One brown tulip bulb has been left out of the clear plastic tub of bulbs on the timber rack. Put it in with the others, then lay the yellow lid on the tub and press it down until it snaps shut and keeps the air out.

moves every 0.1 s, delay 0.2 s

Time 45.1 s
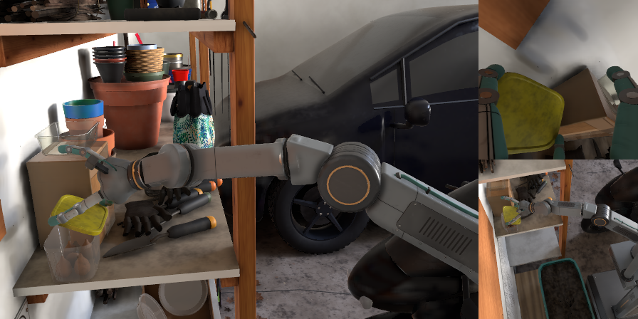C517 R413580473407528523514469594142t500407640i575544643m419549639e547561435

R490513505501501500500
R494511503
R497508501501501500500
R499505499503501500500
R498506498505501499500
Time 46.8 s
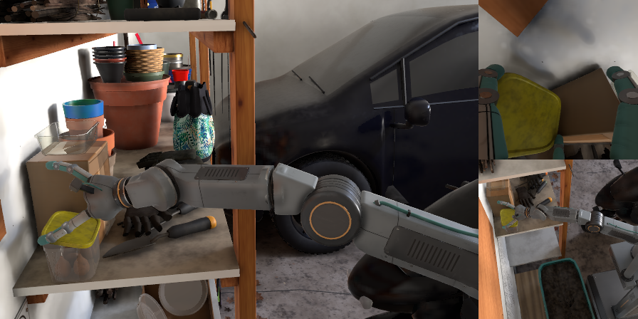C517 R406589473408528529516460590142t500407640i575544643m418549639e540576435

Rt500495495i508504494m495503495
Rt500496497i508504495m497501498
Ri506504496m500499500
hold
R503496500
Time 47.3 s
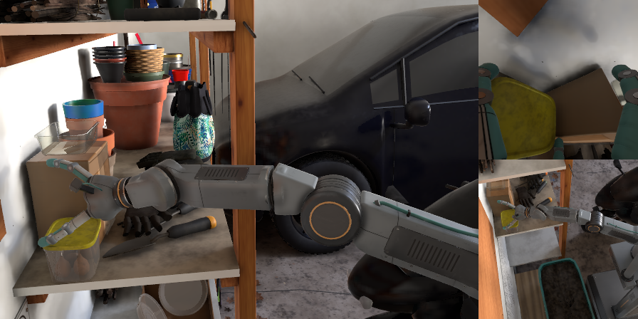C517 R406589473408528529516460590142t500402636i580546639m414551635e540576435

R504491499i501501499
R505488499501500500500t500504502i497498502m504497503
Rt500510505i487492507m513492507
R503496499502501499500t500505504i496497504m505497504
R503499498502502499500i498499502
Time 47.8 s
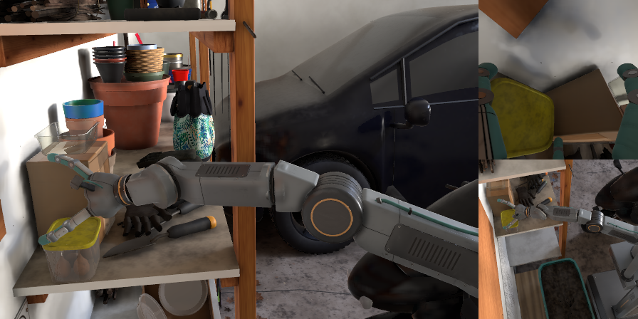C517 R407587473408528529516460590142t500401636i584549637m415549636e540574434

R503499498502502499500t500500502i501500501m499501501
R503499498501502499500t500504502i497498502m502499502
R503499499501502499500t500505503i497498503m504498503
R502500498502502499500t500506504i496498503m504497504
R503500498502502499500t500503502i498499501m503498502
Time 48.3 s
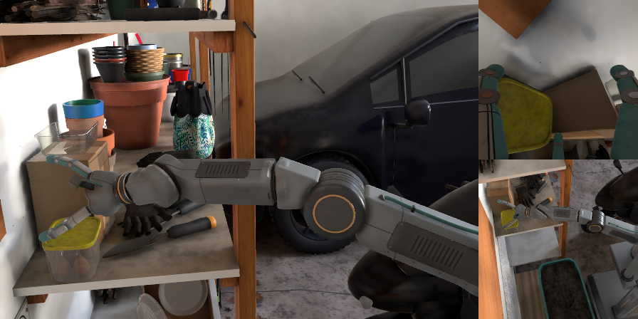C517 R407586473409528531517457589142t500407640i579546641m420546641e541572433

R503500498502502499500t500512504i484491506m516490506
R503499498501502499500t500508503i491495503m507496503
R503499498502502499500t500509502m503498502
R503499498502502499500i497498499m503498499
R503499498502502499500t500505500m503498500
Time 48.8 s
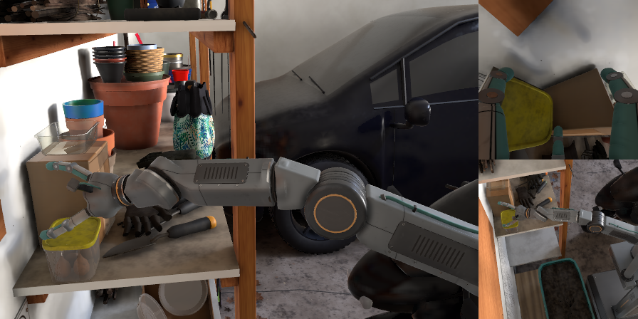C517 R408587472411529535519455587140t500420646i567538647m433538647e541571432

R502499499501502499500t500502500
Rt500502500i499500500m501500500
Rt500506502i489494502m510494502
Rt500501500i500500501m502499500
Rt500506501i490494502m509495502
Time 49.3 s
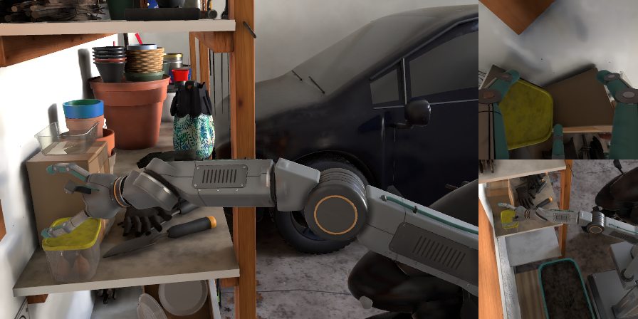C517 R408587472412529538521452585132t500426647i563537646m435537647e540571430

Rt500498499i505503499m497502499
hold
hold
R503499500
Rm499501499
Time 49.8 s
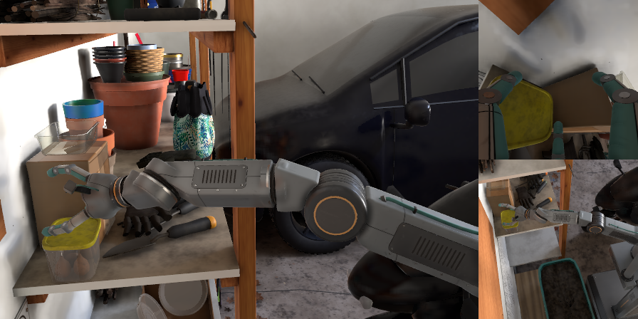C517 R408587472412530538521452585121t500429648i558534648m441534648e540571430

hold
hold
hold
R509500491498498494500
R517501482495496488500
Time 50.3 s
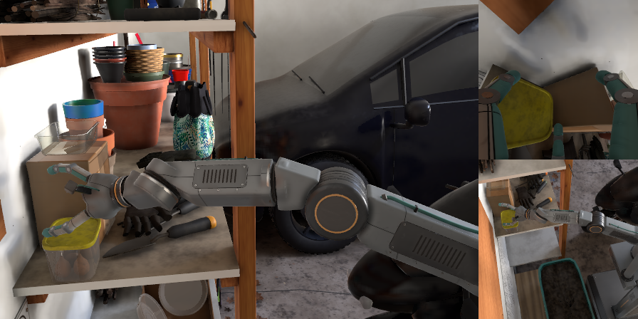C517 R409587472412530538521452585129t500427647i563536647m437536647e541571430

R524501474493494483500
R525502473493494483500
R520506477494495485500
R514511483496496489500
R508516491
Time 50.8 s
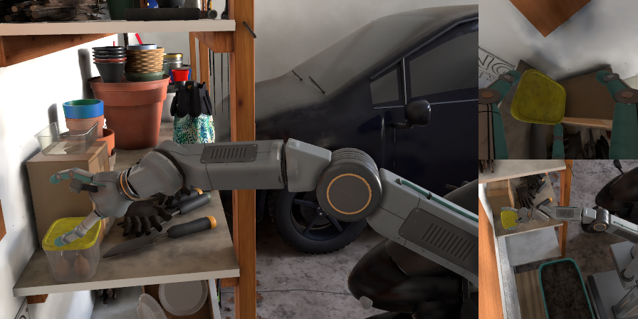C517 R416588463418548530507456589129t500427647i563536647m437536646e545562428

R503518496498499497500
R500513499
R498507500
R497501500
R497499499
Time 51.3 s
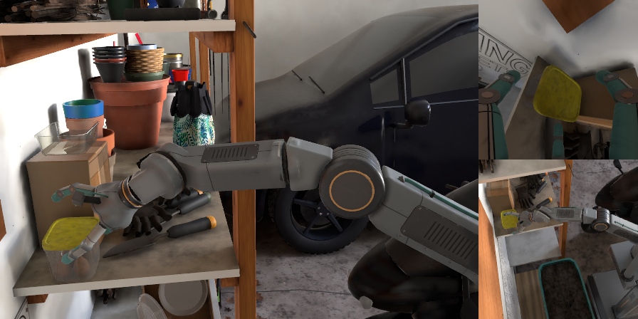C517 R418595460421555526501459591129t500427647i563536647m437536646e545560427

R496499499
hold
R500497500
R504495501
R505488501
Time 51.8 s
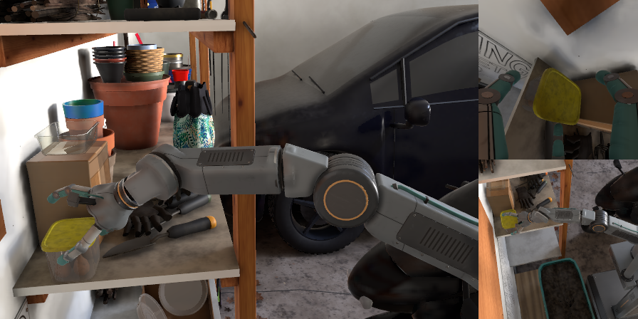C517 R416595459421556526501459591129t500427647i563536647m437536646e543564427

R504482502501500501500
R499481505502501504500
R494485511503502507500
R489490518505504512500
R486493522506505515500
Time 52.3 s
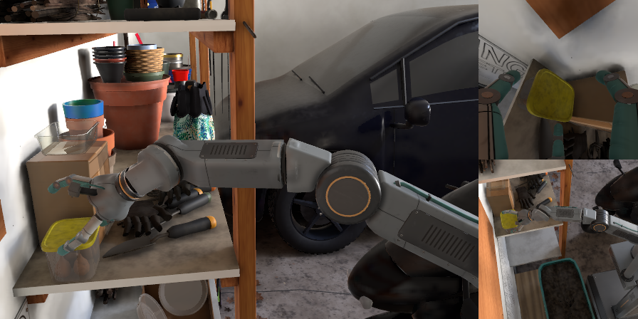C517 R416590461420553527503457590129t500427647i563536647m437536646e544562428

R484496524507506517500
R484497523506505516500
R489497516504503512500
hold
hold
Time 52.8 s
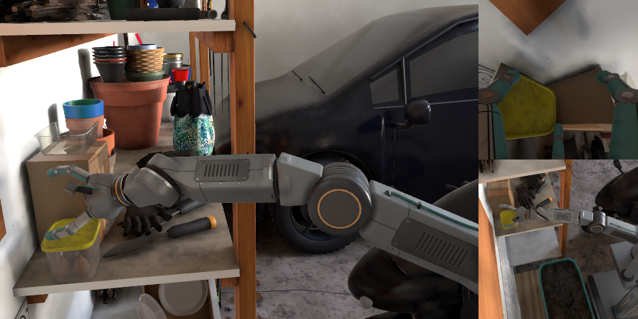C517 R409587470413532537519452586129t500427647i563536647m437537646e541568429

hold
hold
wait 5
R502506499
R502512499
R502515499
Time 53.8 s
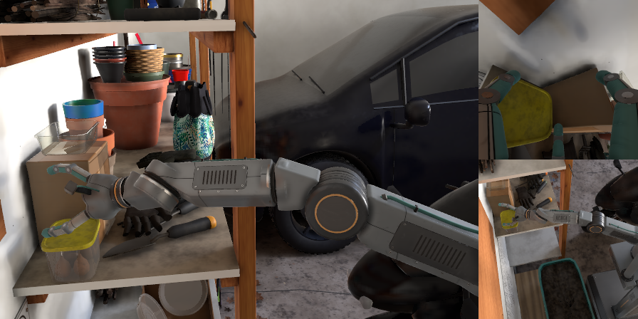C517 R408587471412529538521452585129t500427647i563536647m437537646e541571430

R502513499
R502512500
R502512500
R502515501
R501518501m498497500
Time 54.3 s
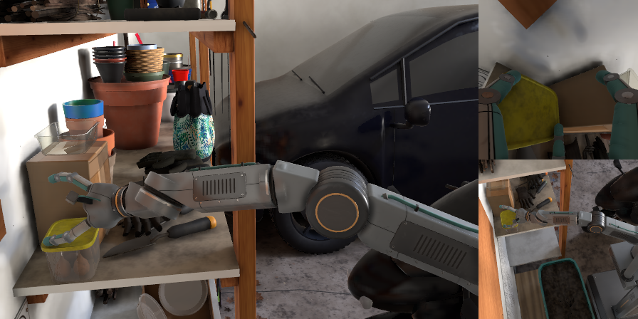C517 R409591471412528538522453585128t500428647i563536647m438538646e541570430

R501521502t500497499m497497500
R501523502t500495499
R500523503t500493498m494495500
R500522504t500491498m492493500
Rt500489498m491492500
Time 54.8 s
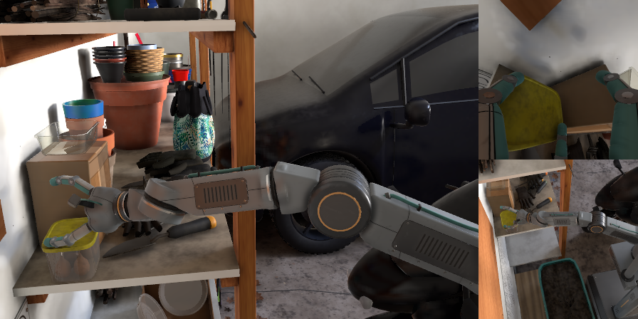C517 R409593470411526537523455586124t500433648i563536647m443543646e541570430

Rt500488498m490491500
Rt500487498m489490500
Rt500486497m487490499
R500515504t500485497m486489499
R499509504t500485496m485489498
R499503504t500484496m485489498
R499498502m484490497
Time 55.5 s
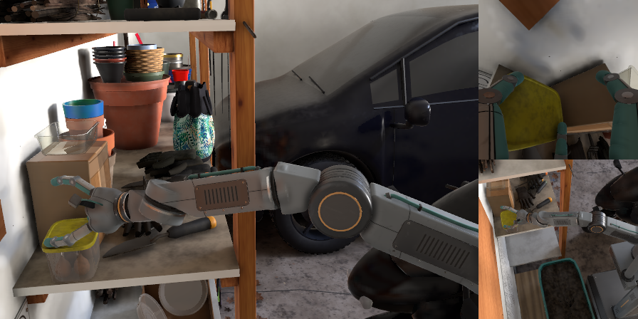C517 R409593470411526538523455586124t500432648i563536647m443541647e541570430

R500493501t500487496m484491496
R500490500t500489496m484493496
R501489500t500494497m487496496
R502489500t500505502m489495497
R502491501t500510503m493498498
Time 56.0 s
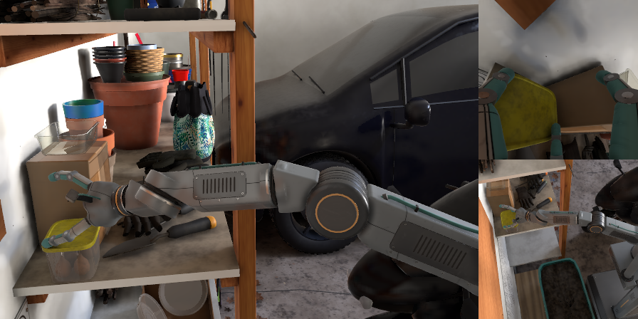C517 R408590471412528538521452585136t500417644i563536647m434531646e541571430

R502493501t500510503m498500499
Rm506504501
R502497500t500503501m510506503
Rm509505503
Rm508506502
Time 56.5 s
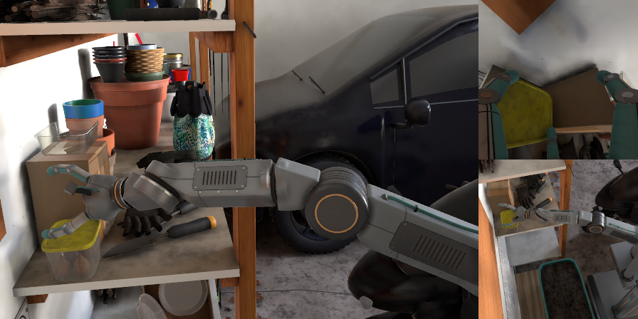C517 R408587471412529538521452585135t500426646i563536647m426528644e541571430

hold
hold
hold
hold
hold
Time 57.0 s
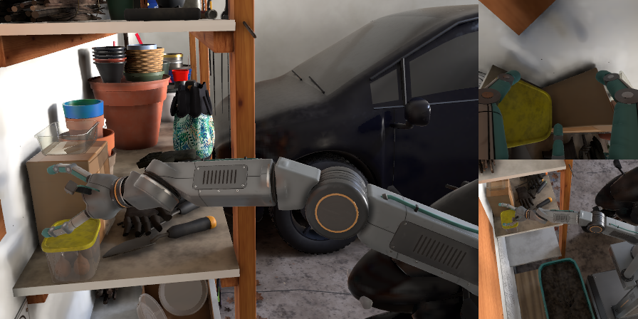C517 R408587471412529538521452585130t500427647i563536647m437537647e541570430

hold
R512493495t500497500i503501500m498501500
R523487489t500494500i505503500m495503500
R532481482500500499500
R534482480499500497500t500495500i504503500m496502500
R535484479497499494500t500492498i507504498m493504498
R535485479496499492500t500496499i504502499m496502499
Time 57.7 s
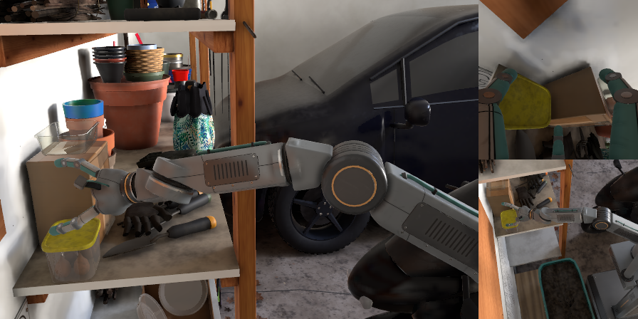C517 R416582468412529538521452585141t500421647i568539647m432540647e546558428

R537485479495499489500t500486493i511506493m489506493
R537486478495499487500t500497498i503502498m497502498
R537486477494498486500t500487491i512507491m488507491
R536486476494498485500t500500499i502501499m498501499
R536486476493498485500t500488491i512506491m489506491
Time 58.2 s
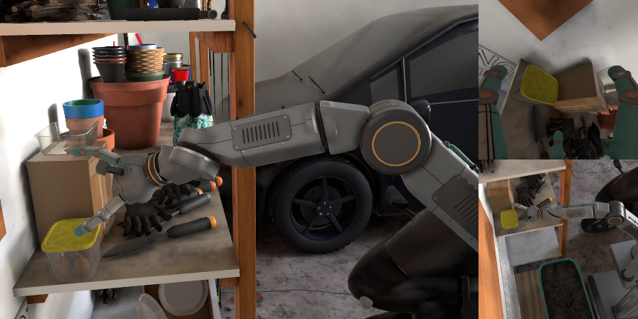C517 R431576459417543535513455588142t500410642i577544643m423544643e559540423

R534487477494498486500t500485488i515508489m486508489
R524490484496498490500i514508489m486508489
R512495492498499495500
hold
hold
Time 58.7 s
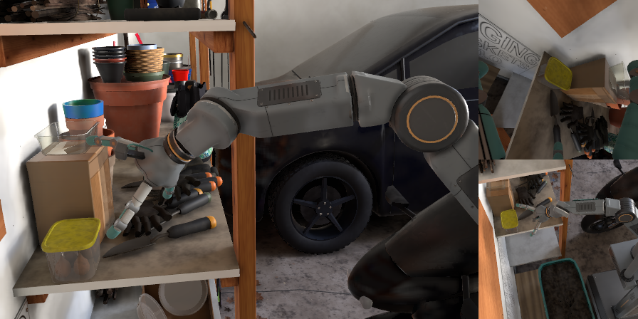C517 R445572449426561529503460592142t500392628i594554630m406554630e569531419

hold
R502498501
hold
hold
hold
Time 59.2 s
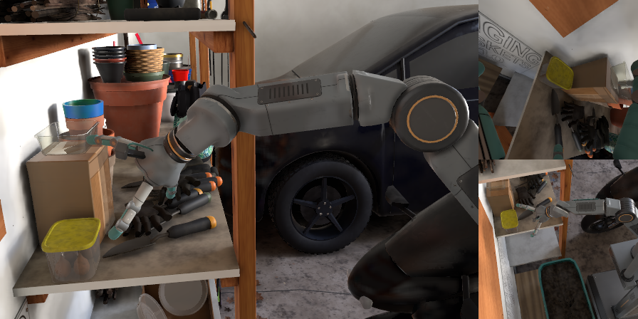C517 R445572449426561528502460592142t500391627i595555629m405555629e569530419

hold
hold
hold
hold
hold
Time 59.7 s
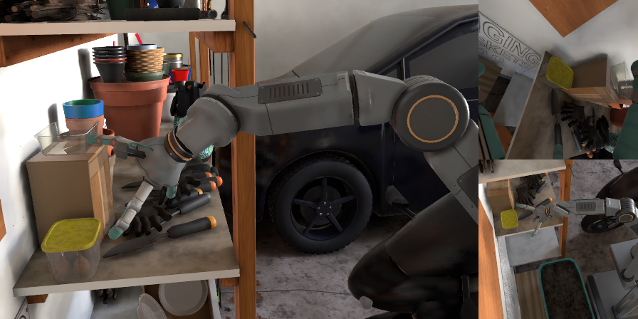C517 R445572449426561528502460592142t500391627i595555629m405555629e569530419

done
